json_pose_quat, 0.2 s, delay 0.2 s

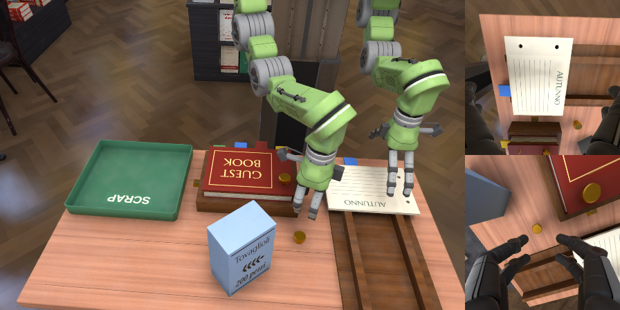R 576 4 976, 1 1 -100, -95 32 -1, 44, tips 18 -30 147, 18 30 146, -18 29 146, -18 -29 146. L 436 205 978, 0 0 -100, 100 4 0, 126, tips 18 100 127, 18 -102 129, -18 -102 129, -18 102 129. Base. Camera 1090 -114 1609, -71 -9 -69, -12 99 0
{"right": {"position": [0.576, 0.004, 0.976], "rotation": [0.006, -0.581, 0.814, 0.000], "gripper": 0.044, "thumb": [0.018, -0.030, 0.147], "index": [0.018, 0.030, 0.146], "middle": [-0.018, 0.029, 0.146], "ring": [-0.018, -0.029, 0.146]}, "left": {"position": [0.436, 0.205, 0.978], "rotation": [0.000, 0.693, 0.721, 0.001], "gripper": 0.126, "thumb": [0.018, 0.100, 0.127], "index": [0.018, -0.102, 0.129], "middle": [-0.018, -0.102, 0.129], "ring": [-0.018, 0.102, 0.129]}, "base": [0.000, 0.000, 0.000]}

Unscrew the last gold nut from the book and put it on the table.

{"right": {"position": [0.550, -0.014, 0.975], "rotation": [0.003, -0.302, 0.953, -0.001], "thumb": [0.018, -0.030, 0.146], "middle": [-0.018, 0.029, 0.147]}, "left": {"position": [0.436, 0.205, 0.977], "thumb": [0.018, 0.102, 0.127], "index": [0.018, -0.103, 0.128], "middle": [-0.018, -0.103, 0.128], "ring": [-0.018, 0.103, 0.128]}}
